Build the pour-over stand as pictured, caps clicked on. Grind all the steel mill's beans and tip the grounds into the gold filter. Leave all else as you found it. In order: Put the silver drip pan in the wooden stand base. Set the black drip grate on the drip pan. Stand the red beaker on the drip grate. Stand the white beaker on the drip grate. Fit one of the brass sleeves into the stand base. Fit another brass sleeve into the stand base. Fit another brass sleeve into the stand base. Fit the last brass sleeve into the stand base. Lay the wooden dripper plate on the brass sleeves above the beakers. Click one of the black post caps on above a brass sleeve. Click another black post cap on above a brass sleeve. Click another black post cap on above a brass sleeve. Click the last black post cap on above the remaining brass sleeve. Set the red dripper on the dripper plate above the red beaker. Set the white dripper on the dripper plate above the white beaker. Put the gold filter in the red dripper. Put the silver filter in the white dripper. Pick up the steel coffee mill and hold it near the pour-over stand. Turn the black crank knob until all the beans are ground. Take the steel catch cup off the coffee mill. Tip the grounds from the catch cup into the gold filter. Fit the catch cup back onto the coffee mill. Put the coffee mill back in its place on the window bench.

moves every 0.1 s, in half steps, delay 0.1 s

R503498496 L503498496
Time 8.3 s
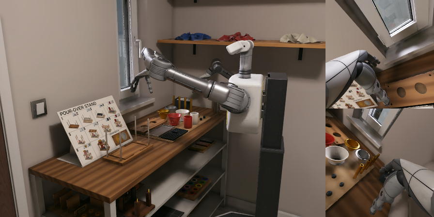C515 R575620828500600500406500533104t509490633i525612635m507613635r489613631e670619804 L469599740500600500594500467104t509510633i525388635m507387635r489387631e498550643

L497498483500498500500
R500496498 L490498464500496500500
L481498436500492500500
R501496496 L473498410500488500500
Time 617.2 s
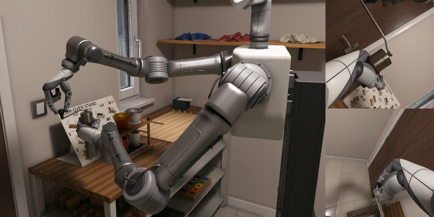C515 R401567525510599497408508463008t516532634i517566635m507548568r489547560e494535577 L424590566498482598600508503000t518459621i522454599m506467591r491472580e489602440

R467498561t501519494e500476486 Lt510454477
R482500554t501519494 Lt510453475
R485502550t501519494 Lt509456478
R483504548t501519494 Lt510455477
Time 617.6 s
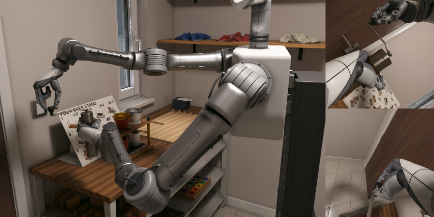C515 R393567536508600497407507463008t516533634i517566635m507548568r489547560e494532576 L424590566498482598600508503000t518459621i522454600m506467591r491472580e489602440

R488510543500500500500t501519494e500456451 Lt510454476e495496503
R492504557t501519494e502446466 Lt510453475e495498503
R502494592501502504500t501519494e500470547 Lt509456478
R514494618t501519494i502485494 Lt509455477
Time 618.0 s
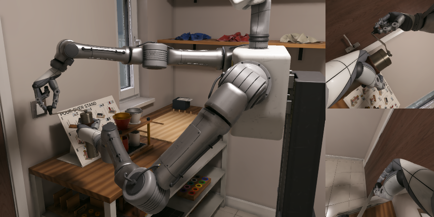C515 R388569545509600497408507463009t516532634i517566635m507548568r489547560e494524570 L423591566498482598600507503000t518459621i522454600m506467591r491472580e489601440

R528500627t501519494 Lt510454476
R547498612t501519494 Lt510453475
R564496597t501519494i502486495 Lt509457478
R574494586t501519494 Lt509455478
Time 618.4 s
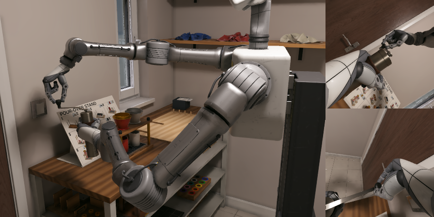C515 R393568570507600497407506463008t516532634i517566635m507548568r489547560e500525606 L424591567499484599600507502000t518459621i522454600m506467591r491472580e487600439

R602492577t501520494 Lt510454477
R631492572t501519494 Lt510453475
R659490544t501519494i503484494 Lt509456478r501483472
R675488509t500517495i503482494 Lt510455477
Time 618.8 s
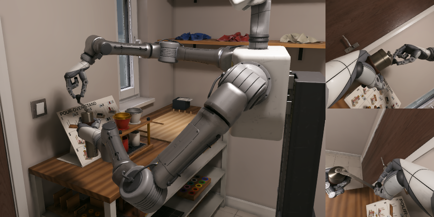C515 R415567584506600497407505463007t516534634i516568635m507548568r489547560e519527636 L424590566499484599600509503000t518459621i522454600m506467591r491472580e487600439

R670488459t500517495 Lt510454476
R655488414t500517495 Lt510453475
R622488373t500517494e500488500 Lt509456478
R588490345t500517494e456488462 Lt509455478e499498508
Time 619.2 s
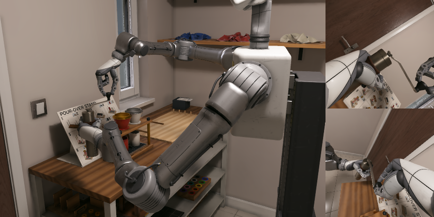C515 R448564574505600497407504464007t516535634i516568635m507548568r489547560e530526647 L425590567498483599599511504000t518459621i522454599m506467591r491472580e489602440

R540494328t500517494e416492422 Lt510454477
R499498323t500518494e396498390 Lt510453475
R452498335t501518494e395496370 Lt509456478
R414500355t501519494i503484495e405500357 Lt510455477r500483472
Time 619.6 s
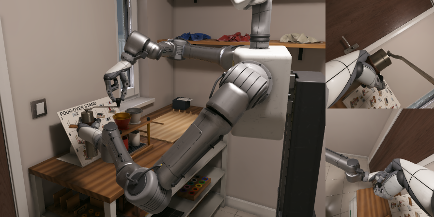C515 R453563540508600497407506463008t516533634i517566635m507548568r489547560e511524626 L424590566498482598599510504000t518459621i522454599m506467591r491472580e489602440

R378504387t501518495e423504360 Lt510454476
R353506423t500519494e440506366 Lt510453475
R342510472t501520494e458508383 Lt509456478
R343510515t501520494e471508397 Lt509455478
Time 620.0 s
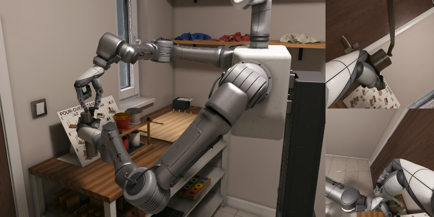C515 R431564519509600498407508463008t516533634i518566635m507548568r489547560e500523603 L424590566498482598600509503000t518459621i522454600m506467591r491472580e489602440

R361508549t501520494e482502416 Lt510454476
R391508574t501519494e486502432 Lt510453475
R409506588t501519494 Lt509456478m499489465
R433506592t501519494 Lt509455477
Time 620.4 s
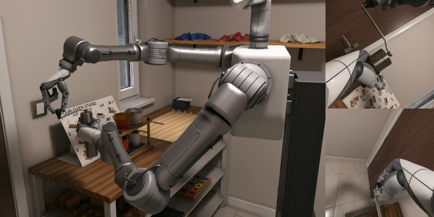C515 R401567525510600497408508463008t516533634i518566635m507548568r489547560e495523584 L424590566498482598600508503000t518459621i522454600m506467591r491472580e489602440

R457506594t501519494 Lt510454476
R473504595t501519494 Lt510453475
R483504598t501519494e500492433 Lt509457479
R499502595500500502500t501519494e502500500 Lt509455478
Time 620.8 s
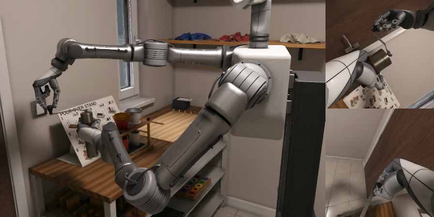C515 R388568546509600496407507463008t516532634i518565635m507548568r489547560e494522572 L424590566498482598600507503000t518459621i522454600m506467591r491472580e488601440

R520500593t501520494i501486495e508520603 Lt510454476
R533498601t501520494i501487495 Lt510453475
R542500605t502520494 Lt509456478
R562496598t501519494 Lt509455477m500489465
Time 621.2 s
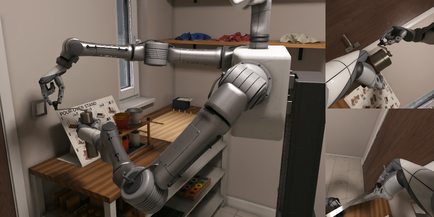C515 R391568564508600497407506463008t516532634i517565635m507548568r489547560e497526596 L424591566499483599600507503000t518459621i522454600m506467591r491472580e487600439

R583496594t501519494 Lt510454476
R605494586t501520494e574516647 Lt510453475
R636492569t501519494e592506648 Lt509457478
R661490545t501519494i503484494 Lt509455478
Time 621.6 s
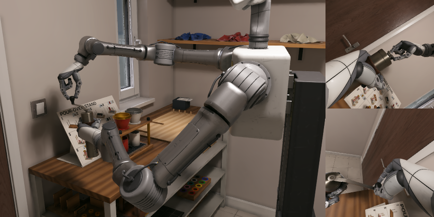C515 R404567580507600497407505463008t516534634i517567635m507548568r489547560e508528621 L424591567498484599600508503000t518459621i522454600m506467591r491472580e487600439

R674488502t501517494i503482494 Lt510454477
R672488459t501516495 Lt510453475r501483472
R652488409t501516494 Lt509456478
R626490374t501517494e502486500 Lt509455477
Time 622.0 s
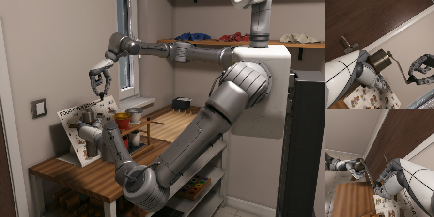C515 R441564580506600496407504463007t516535634i517568635m507548568r489547560e530528647 L425590567498484599599510504000t518459621i522454600m506467591r491472580e489601440

R584492344t501517494 Lt510454476
R544494329t501518494 Lt510453475
R497496323t501518494 Lt509456478
R452500333t501519494i503485495 Lt509455478
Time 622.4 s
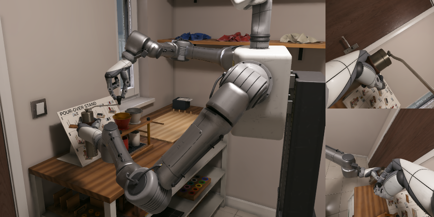C515 R455563548507600497407505463007t516534634i517566635m507548568r489547560e516526633 L424590566498482598599510504000t518459621i522454599m506467591r491472580e489602440

R410502356500500500500t501518494 Lt510454477
R378506385t501519494 Lt510453475
R352508427t501519494e445498373 Lt509456478
R340510472t501519494 Lt510455477
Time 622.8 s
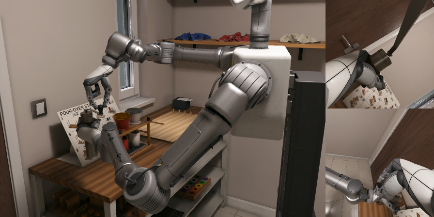C515 R434564520509600498407508463008t516533634i518566635m507548568r489547560e499525603 L424590566498482598600509503000t518459621i522454599m506467591r491472580e489602440

R346510520t501519494 Lt510454476
R359510552t501519494e480502407 Lt510453475
R391508574t501519494e488496431 Lt509456478
R423504582t501519494e495498450 Lt509455478
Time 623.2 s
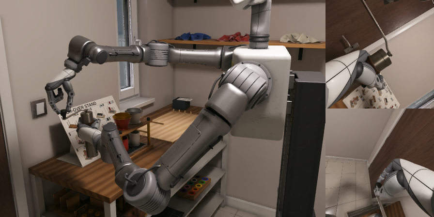C515 R403567523510599497408508463008t516533634i518566635m507548568r489547560e495524583 L424590566498482598600508503000t518459621i522454599m506467591r491472580e489602440

R443504583t501519494 Lt510454476
R452504587t501519494 Lt510453475
R471506594t501518494 Lt509456478
R488504601t501519494i501486495 Lt509455477
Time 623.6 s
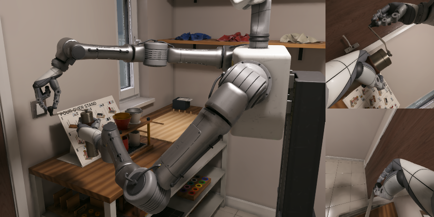C515 R391568538509600497407507463008t516533634i518565635m507548568r489547560e494524575 L424590566498482598600508504000t518459621i522454600m506467591r491472580e489602440

R497502611t502519494e500496490 Lt510454476
R510500595t502519494e500502535 Lt510453475
R525498567t502520494e508518595 Lt509457478
R533498557t502520494i502489496 Lt509455478
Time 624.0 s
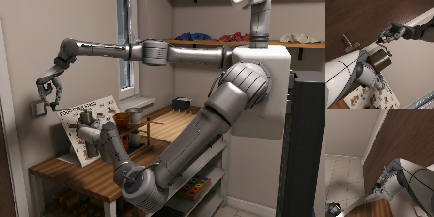C515 R388568559508600497407507463008t515532634i517564635m507548568r489547560e495524585 L423590566499483599600506502000t518459621i522454600m506467591r491472580e487600439

R533498555t502520494i502488496 Lt510454477
R531500552t502520493 Lt510453475r500483472
R532500550t502520493i502486495 Lt509456478
R532500550t502519494 Lt510455477
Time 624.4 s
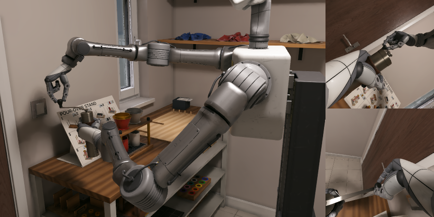C515 R393568569507600497407506463007t516533634i517565635m507548568r489547560e499527602 L424591566498484599600507503000t518459621i522454600m506467591r491472580e487600439

R558498561t502518494 Lt510454476
R597494574t502518494e566512633 Lt510453475
R619494572t502519494 Lt509456478
R620494546t502518494 Lt509455477
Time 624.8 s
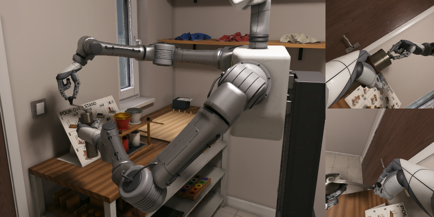C515 R403567579507600497407505463007t516534634i517566635m507548568r489547560e507529619 L424591566498484599600508503000t518459621i522454600m506467591r491472580e487599439

R594496519t501518494i502484495 Lt510454476
R553500501t501517495 Lt510453475
Rt502517495 Lt509457479
Rt502517494 Lt509455478
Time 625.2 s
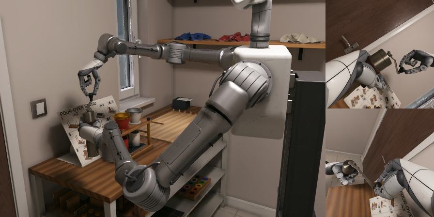C515 R421566585506600497407504463007t516535634i517567635m507548568r489547560e519530636 L425590567498484599599510503000t518459621i522454600m506467591r491472580e488601439

Rt501517494 Lt510454476
R510502502t501517494 Lt510453475
Rt501517494 Lt509456478
Rt501517494 Lt509455477
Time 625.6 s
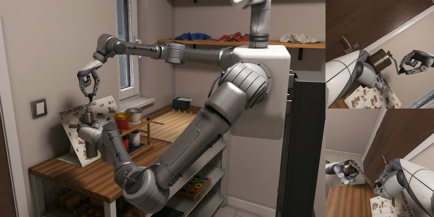C515 R421566585507600497407505463006t516535634i517567635m507548568r489547560e519529636 L424591566498484599599510504000t518459621i522454600m506467591r491472580e488601439

Rt501517494 Lt510454476
Rt501517494 Lt510453475
Rt501517494 Lt509457479
Rt501517494e492528490 Lt509455478
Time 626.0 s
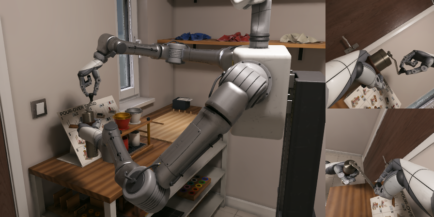C515 R421566585507600497407505463006t516535634i517567635m507548568r489547560e519530636 L424591566498484599599510504000t518459621i522454600m506467591r491472580e488601439

R508502499t501517494e488554486 Lt510454477e499504508
Rt501517494e487568479 Lt510453475
Rt501517494e484570473 Lt509456478e499504508
Rt501517494e484570467 Lt510455477
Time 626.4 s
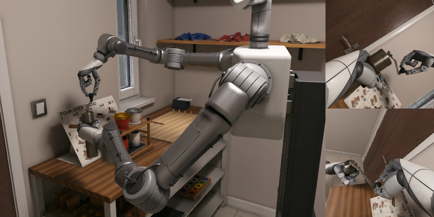C515 R421566585507600496407505463006t516535634i517567635m507548568r489547560e517541633 L424590566498484599599510504000t518459621i522454600m506467591r491472580e488601439

R531502499t501517494e500556488 Lt510454476e499502508
R567496502t501517494e527540521 Lt510453475
R609490483t500517494e545530543 Lt509456478r501483473
R641488452t500516494e547524543 Lt509455478
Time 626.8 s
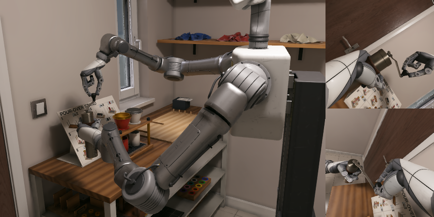C515 R426566585507600496407505463006t516535634i516567635m507548568r489547560e519549634 L424591566498484599599510504000t518459621i522454600m506467591r491472580e488601439

R640488407t500516494i503482494 Lt510454477
R614490370t500516494 Lt510453475
R571494340t500516494 Lt509456478r501483472
R527494322t500517495i503484495 Lt510455477
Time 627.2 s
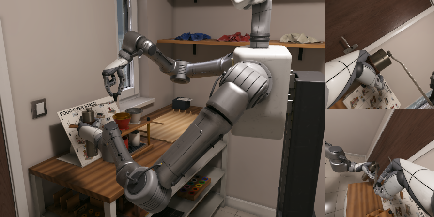C515 R454563564506600497407504463006t516535633i517566635m507548568r489547560e521553634 L425590566498483599599511504000t518459621i522454599m506467591r491472580e490602440

R480496324t500519494 Lt510454476
R439500337t501520494i502487496 Lt510453475
R400502367t501519494 Lt509456478
R367506399t501519494 Lt509455478
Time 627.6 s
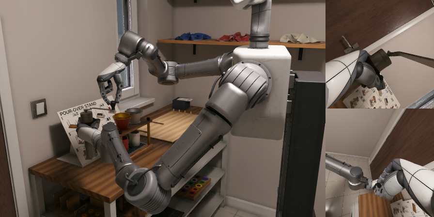C515 R447563529509600498407507463007t516533634i517565635m507548568r489547560e503548607 L423590566498482598600509503000t518459621i522454600m506467591r491472580e489602440

R345508444t501520494 Lt510454476
R335512489t501520493i502487495 Lt510453475
R346512534t501520493i502486495 Lt509456478
R368512568t501519494 Lt509455477m499489465
